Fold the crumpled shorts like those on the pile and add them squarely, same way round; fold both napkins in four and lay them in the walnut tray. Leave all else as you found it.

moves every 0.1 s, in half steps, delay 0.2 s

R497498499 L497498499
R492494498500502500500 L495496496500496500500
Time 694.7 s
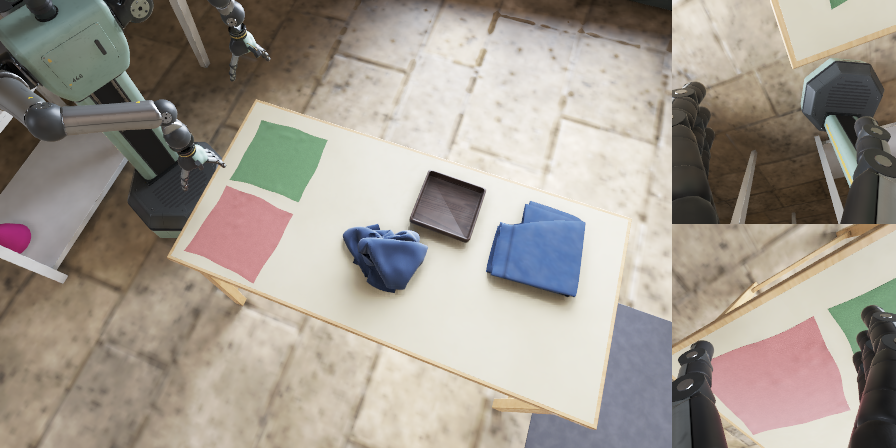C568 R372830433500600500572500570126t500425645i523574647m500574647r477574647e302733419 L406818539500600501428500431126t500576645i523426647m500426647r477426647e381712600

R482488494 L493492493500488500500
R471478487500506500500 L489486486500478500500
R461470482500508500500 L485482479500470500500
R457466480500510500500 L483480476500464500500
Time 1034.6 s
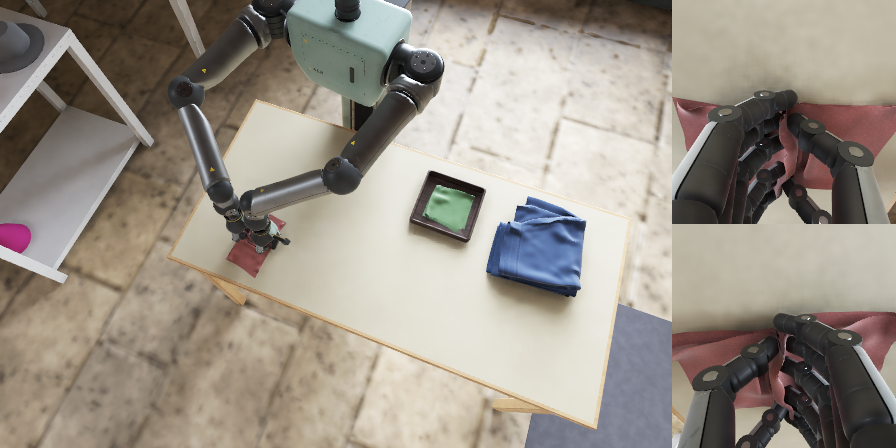C568 R409856389504600499548499588002t500488644i523500645m500507646r477499646e386746450 L428857378497600501452499412001t500511644i523502644m500492646r477500646e495748385

R501472502m500493497 L506472501502500503500
R502468503498500497500t500509496i500498500r500496498 L504468502502500503500
R502468503m500492497 L504468502502500503500
R502468503499500498500 L503468501502500503500
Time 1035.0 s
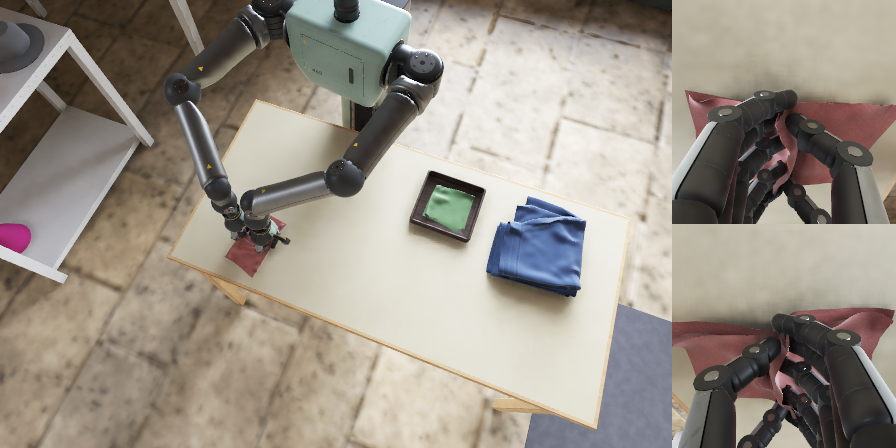C568 R408853389505600498548499588002t500489644i523499644m500508647r477498646e385744451 L428853378495600502452500412001t500510644i523502644m500492647r477501646e497746383

R501470502497502499500 L503470501502500503500
R500476500 L503476501
R503484501499500498500 L503482501503500501500
R504492502
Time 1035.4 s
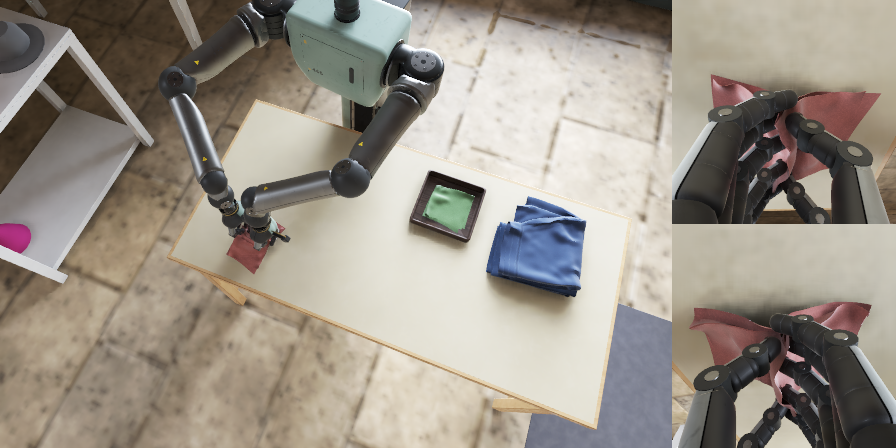C568 R408846389506600496549500587002t500489644i523498644m500508647r477498646e382740454 L428846378493600503452500412001t500510644i523502644m500492647r477501646e500742380

R501496502 L503496501
hold
hold
hold
R502490503 L504490502
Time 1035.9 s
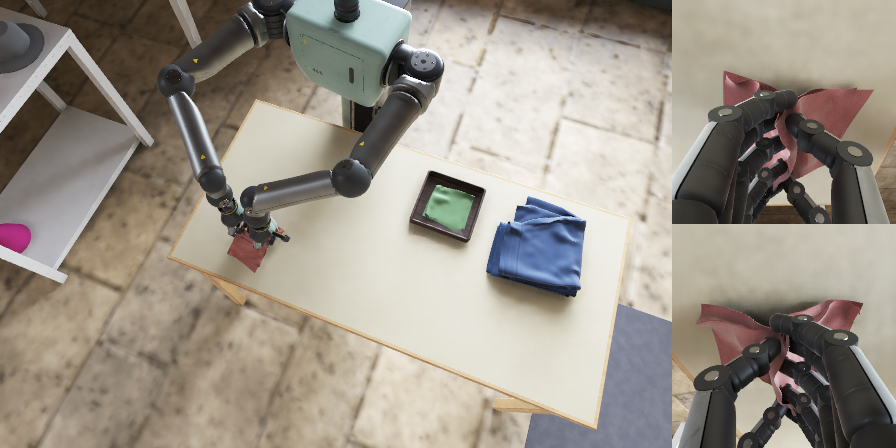C568 R409845389507600496549500587002t500489644i523498644m500508647r477498645e381739454 L428845378493600505452501412001t500510644i523502644m500492647r477501646e501741380

R502482503 L504480502
R501470502499500498500 L503470501499500503500
R503462501 L503464501
R503460501 L504460502
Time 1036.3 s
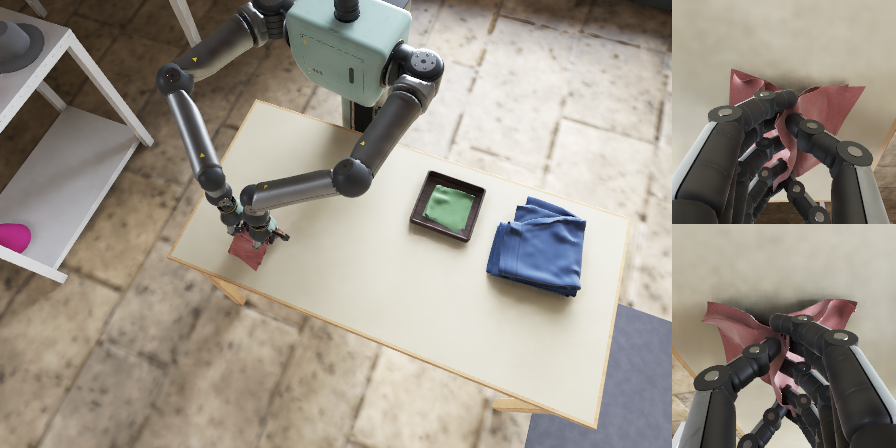C568 R409842389508600496549500587002t500489644i523498644m500508647r477498645e381738455 L428842378493600504452500412001t500510644i523502644m500492647r477501646e501739380

R503462501 L504460502
R501460502499500498500 L503460501501502502500
R502460503 L503460501
R503460501 L504460502
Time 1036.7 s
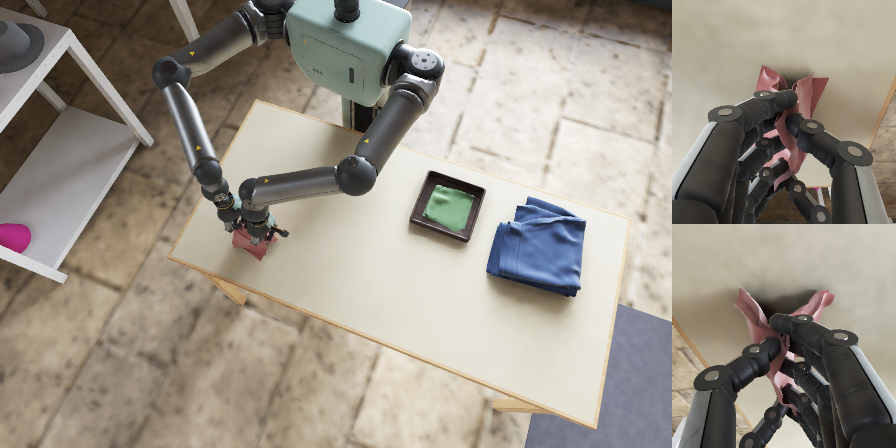C568 R409834389508600496548500588002t500489644i523498644m500508647r477498645e380734456 L428834378492600504452500412000t500510644i523502644m500492647r477501646e503735378

R506460499 L507462503
R513462499499500498500 L512462497501500502500
R518464496 L518464496
R524470493500502500500 L524468493
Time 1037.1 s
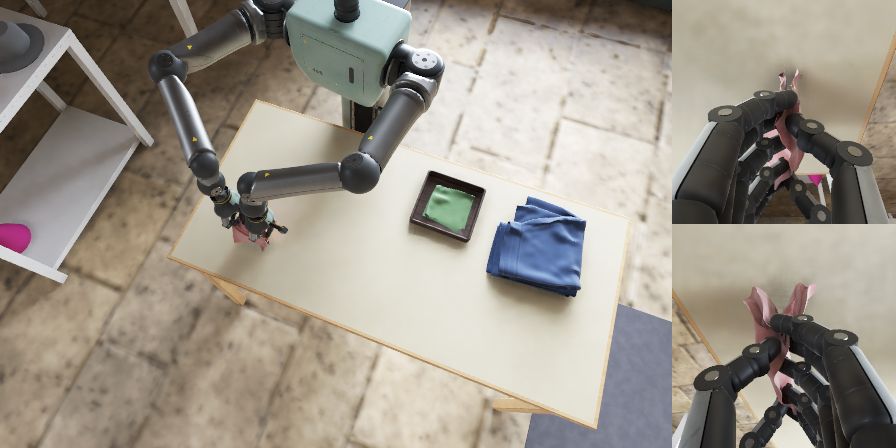C568 R409825388509599495548500587001t500489644i523498644m500508647r477498645e379729458 L429825378491599505451500413000t500510644i523502644m500492647r477502645e505730377

R528472492 L527472490500502500500
R530474491 L531476490
R531476490 L533476489
R533480489 L533478489
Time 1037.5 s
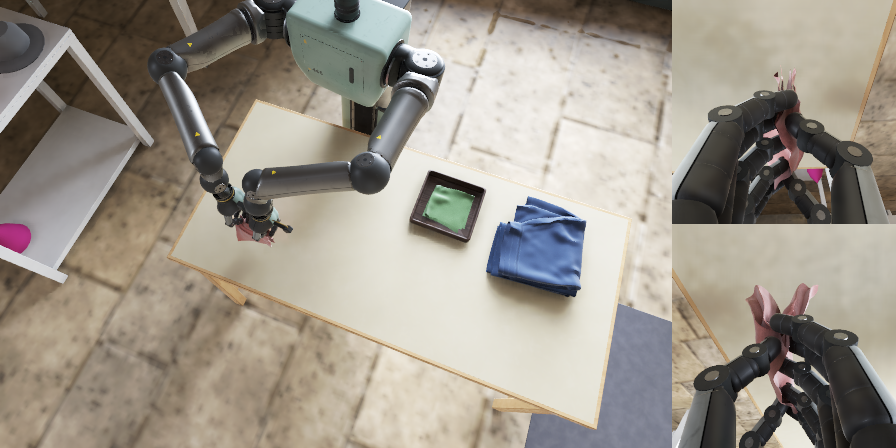C568 R414819387510599495549500587001t500489644i523498644m500508647r477497645e380726457 L434819376490599505451500413000t500510644i523502644m500492647r477502645e511726375

R533482489500502500500 L533482489
R533482489e522488482 L535482488
R531484490e524480483 L536484490501502502500e532488492
R528486492e521480485 L530488491
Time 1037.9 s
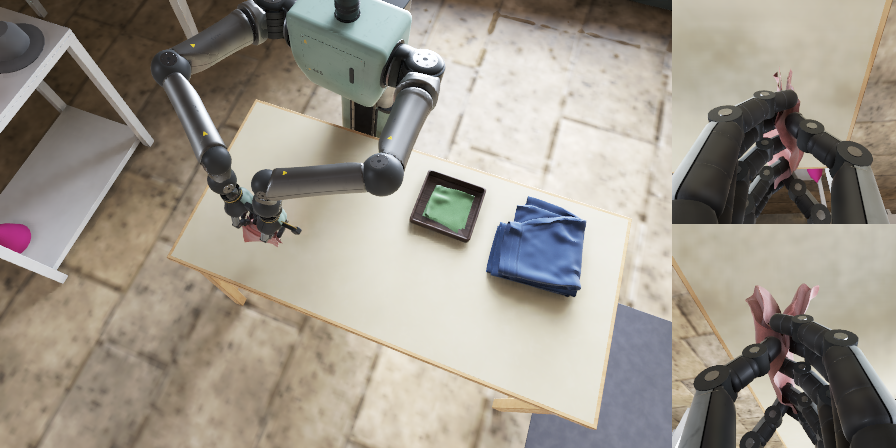C568 R421815384510599495550500587001t500489644i523498644m500508647r477497645e384724453 L441815373490599505450500413000t500510644i523502644m500492647r477502645e518723372

R521490496e518484487 L522490494
R510496501e509492495
R501498502 L503498501
hold
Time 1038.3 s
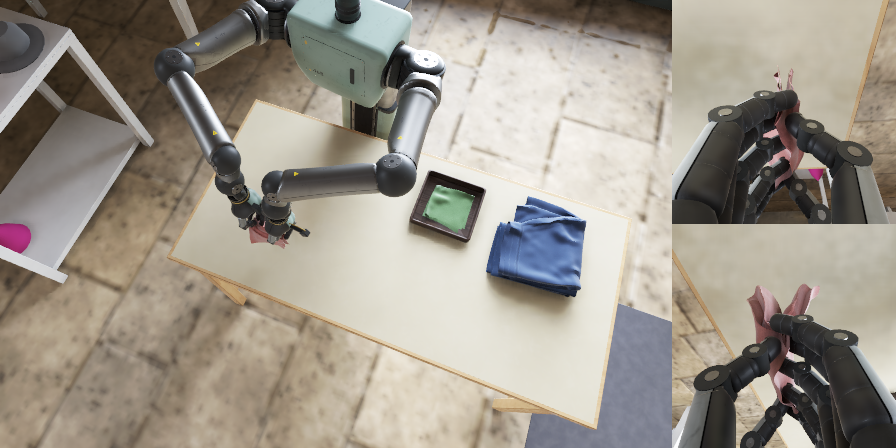C568 R427812382509599495550500587002t500489644i523498644m500508647r477497645e388720450 L446812371489599506450500414000t500510644i523502644m500492647r477502645e525721371

hold
hold
hold
hold
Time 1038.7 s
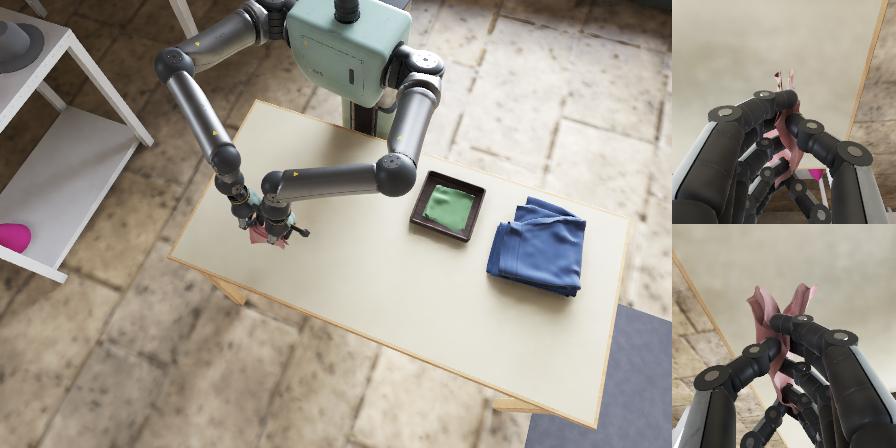C568 R426812382510599495550500587002t500489644i523498644m500508647r477497645e388719450 L446812370490599506450500414000t500510644i523502644m500492647r477502645e525721371

hold
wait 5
B500501500
B497505501
B493512502
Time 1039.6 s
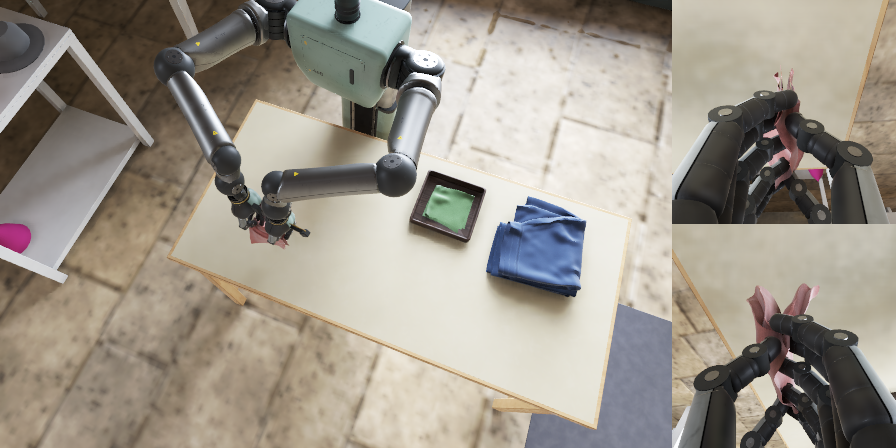C568 R426812382510599495550500587002t500489644i523498644m500508647r477497645e388719450 L446812371490599506450500414000t500510644i523502644m500492647r477502645e525721371

B488519503
B484527505
R511496503500500500500 B480533506
L507498500500500500500 B477540507
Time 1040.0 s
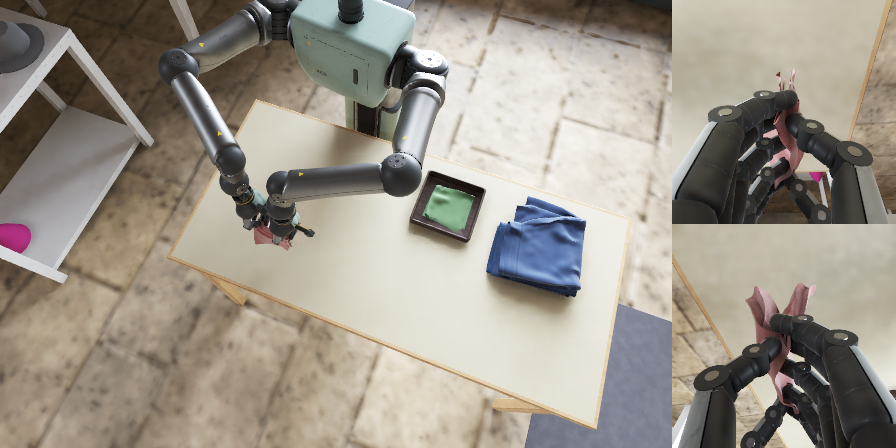C568 R431813382510599495549500587002t500489644i523498644m500508647r477497645e394719450 L451813370490599506450500413000t500510644i523502644m500492647r477502645e531721371

B474544508
B470550509
B468553510
L507496503 B466556510
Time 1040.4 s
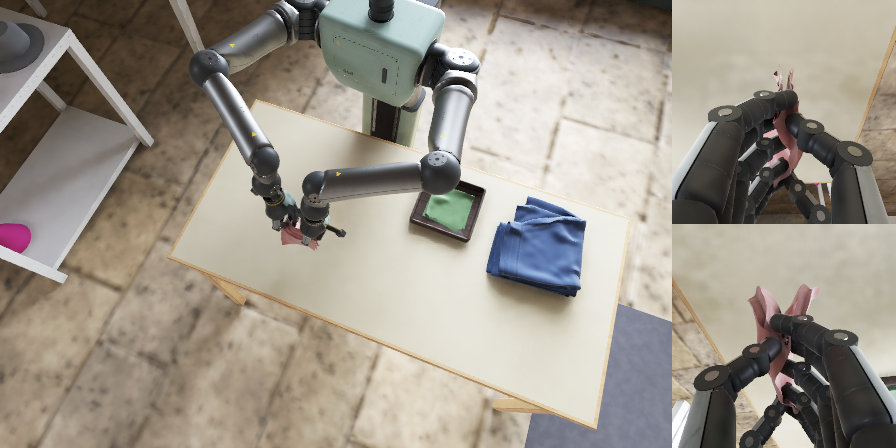C568 R454812380510599495547500588002t500489644i523498644m500508647r477497645e414720448 L474812369490599505452500412000t500510644i523502644m500492647r477502645e553721372

B465558511
B464560511
B464560511
B465558510
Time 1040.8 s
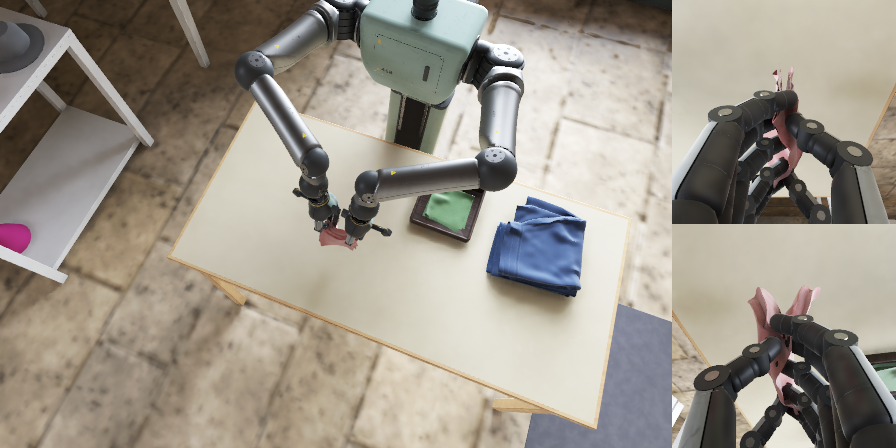C568 R486812379510599495545500589002t500489644i523498644m500508647r477497645e444720445 L507812369490599505455500411000t500510644i523502644m500492647r477502645e585721374

B466557511
B468553510
B470551509
B472547508
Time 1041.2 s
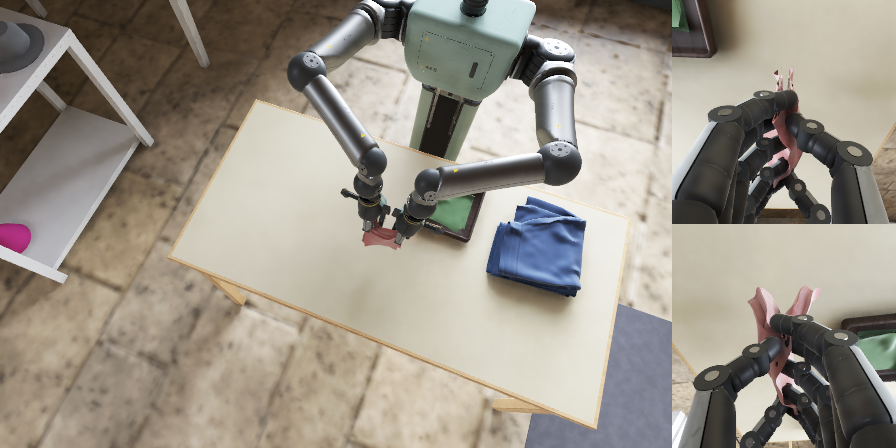C568 R521812379510599496542500591002t500489644i523498644m500508647r477497645e477720444 L542812369489599505458500409000t500510644i523502644m500492647r477502645e620721377

B475541507
B479536507
B482530506
B487522504
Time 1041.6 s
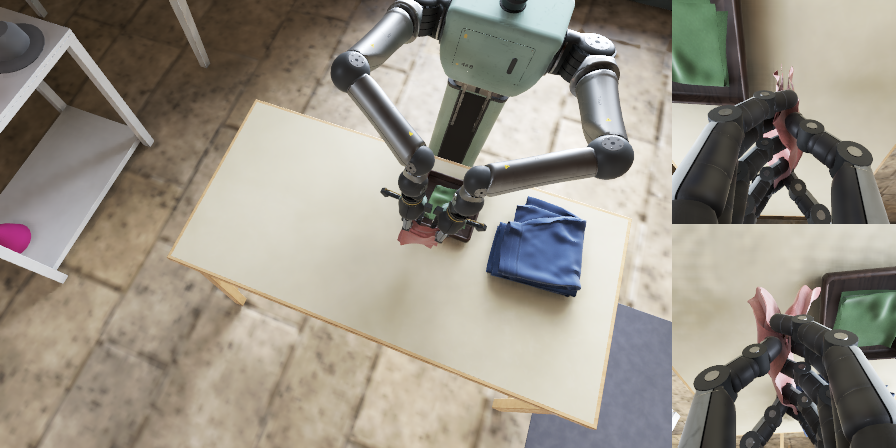C568 R549812380510599496539500592002t500489644i523498644m500508647r477497645e502720443 L570812371489599505460500408000t500510644i523502644m500492647r477502645e647721380

B491515503
B495508501
hold
hold
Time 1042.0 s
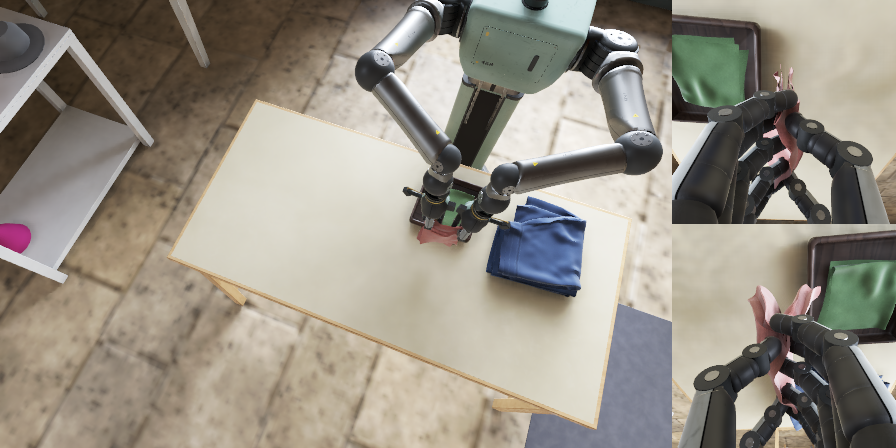C568 R563812380510599496538500592002t500489644i523498644m500508647r477497645e515720443 L584812372489599504461500408000t500510644i523502644m500492647r477502645e661721382

hold
hold
hold
hold
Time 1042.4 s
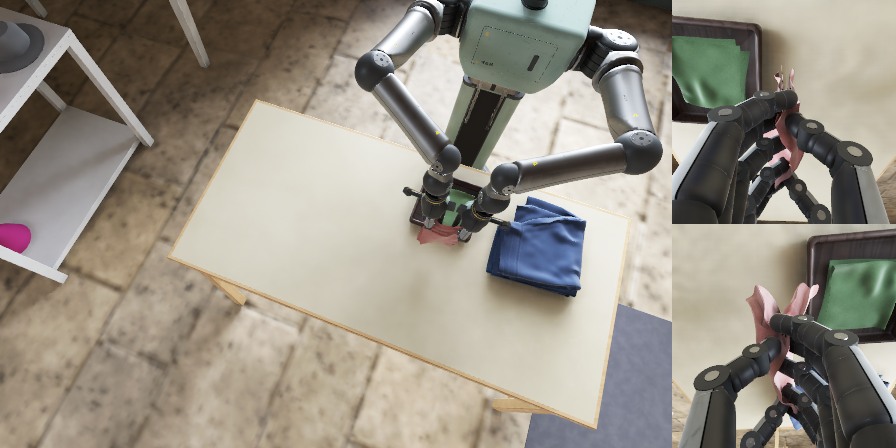C568 R562813381511599496538499592002t500489644i523498644m500508647r477497645e516720444 L584813372489599505461500408001t500510644i523502644m500492647r477502645e662721383

hold
hold
R501502497 L501502497
R504504491 L505506492
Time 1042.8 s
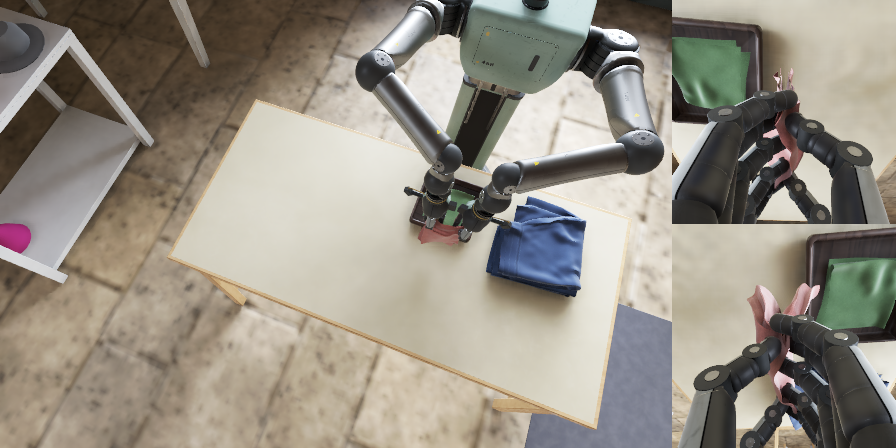C568 R563812381511599496538500592002t500489644i523498644m500508647r477497645e516720444 L584812372489599504461500408001t500510644i523502644m500492647r477502645e662721383

R506508487 L506510487
R508514483500498500500 L508512483500498500500
R507518484 L508516483
R506520487 L506520487
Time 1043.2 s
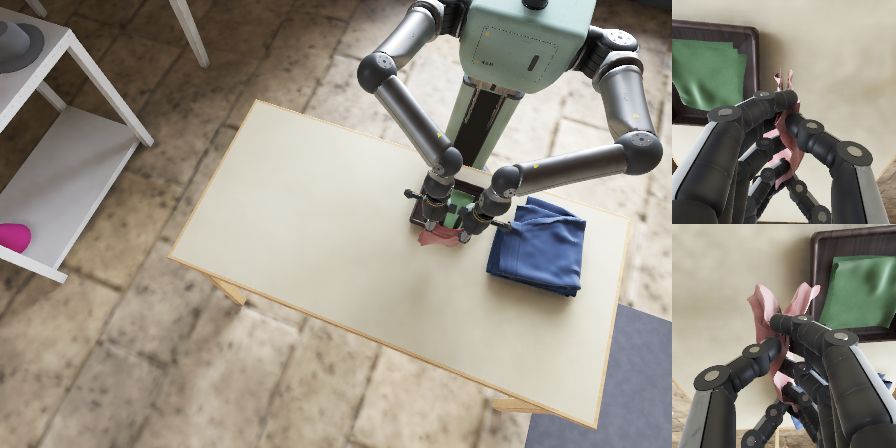C568 R563814379511599496538499592002t500489644i523498644m500508647r477497645e518720442 L585814370489599504461500408000t500510644i523502644m500492647r477502645e662722382

R503522493498500501500 L504524495498498501500
R501526502 L501526502
R501528506 L501526506
R500526507 L501524506
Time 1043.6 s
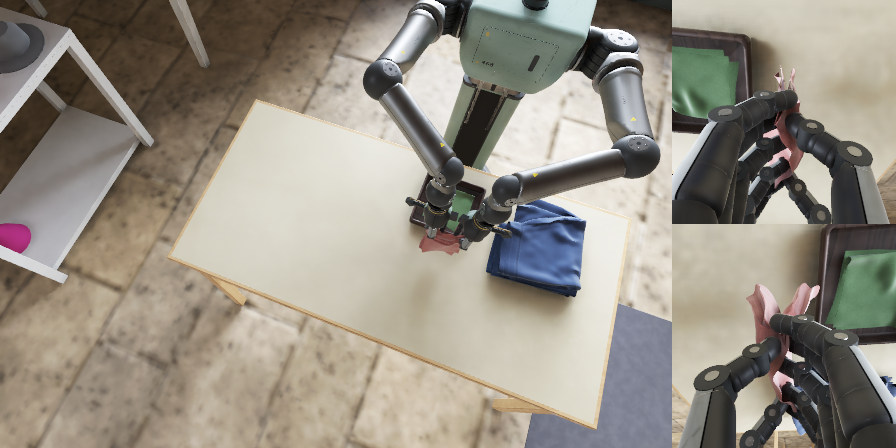C568 R565818375511599496537500593001t500489644i523498644m500508647r477497645e521723439 L586819367489599504463500407000t500510644i523502644m500492647r477502645e662724382

R502522511 L505522511
R506520517 L507520515
R509516523 L508516521
R510510524498500501500 L511510526
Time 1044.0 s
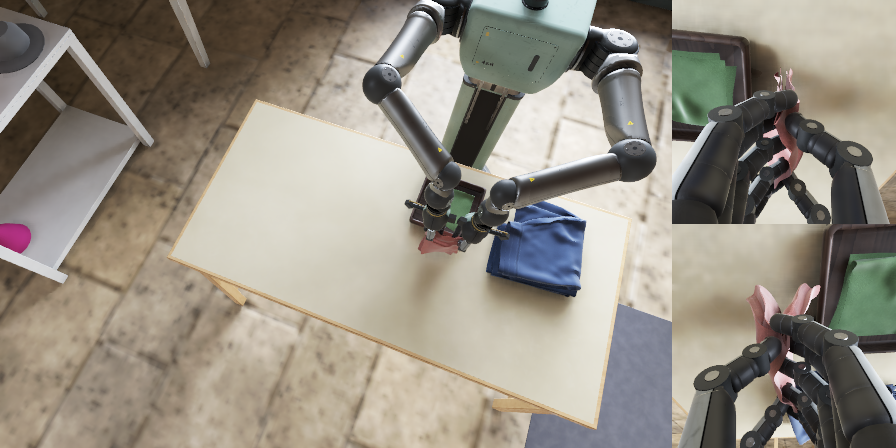C568 R565824376511599496537500593001t500489644i523498644m500508647r477497645e521727439 L586824368489599504463500407000t500510644i523502644m500492647r477502645e662728381

R510506527 L512506528
R511502529497500499500 L511504529498500501500
R511502529 L510502527
R511504529498500501500 L510502527498500501500
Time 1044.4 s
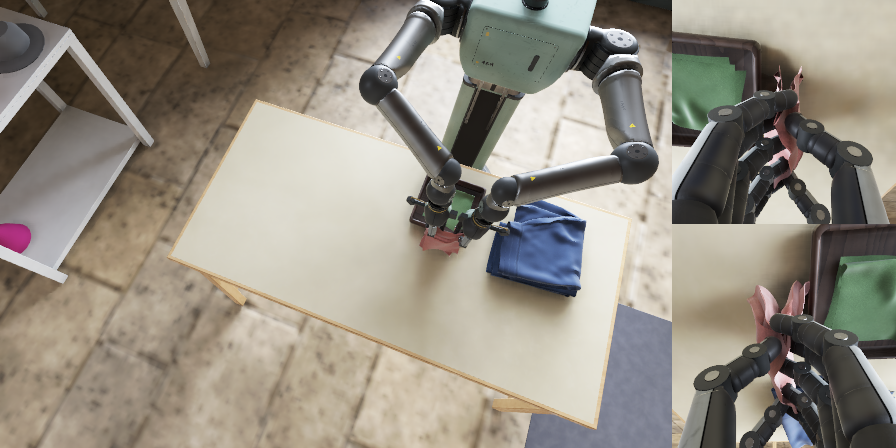C568 R567827381510599495537501593001t500489644i523498644m500508647r477497645e518729440 L588827373489599504463499407000t500510644i523502644m500492647r477502645e665730381

R511504529 L511504529
R510504527498500501500 L512504528497500499500
R510504527497500502500 L512504528496500500500
R511504529 L511504529
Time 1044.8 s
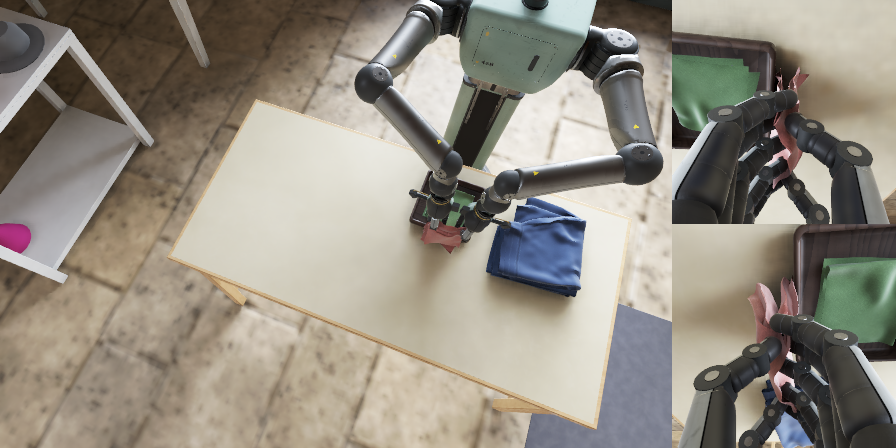C568 R569828387510599494537502593001t500489644i523498644m500508647r477497645e515729442 L590829378488599502463498407000t500510644i523502644m500492647r477502645e668730381

R511504529497500499500 L511504529498500501500
R510506527496500500500 L511504526497500502500e509500499
R510506527497500502500 L510506527497498502500e503500501
R510508527497502502500e497502502 L511508529497498502500
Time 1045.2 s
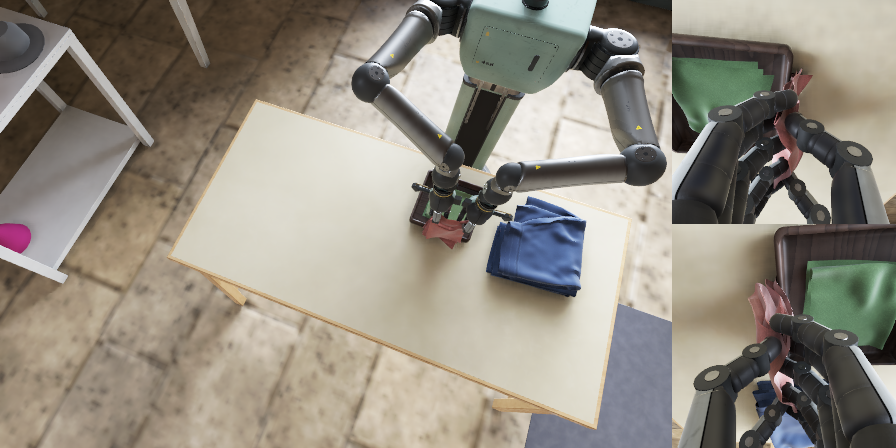C568 R571830392509599492537505593001t500489644i523498644m500508647r477497645e513730444 L592830384488599500463495407000t500510644i523502644m500492647r477502645e670731380

R511508526496502500500e497500502 L512510528497500502500
R511508526494500501500 L511510526494500501500
R510512527495500503500 L511512526494500501500
R509512525497500502500 L509510525
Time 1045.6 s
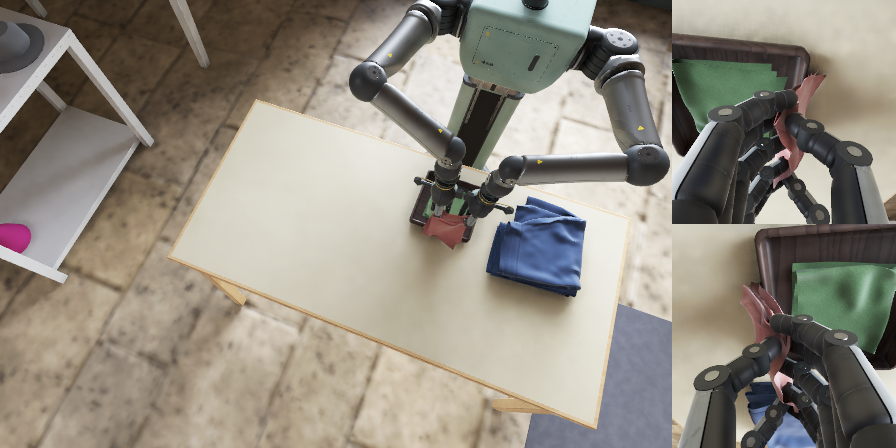C568 R574831398508599488538508592001t500489644i523498644m500508647r477497645e512730445 L595832390486599497464492407000t500510644i523502644m500492647r477502645e671731380

R508508521497500502500 L507508519497500502500
R505506516 L507506515
hold
L502500503
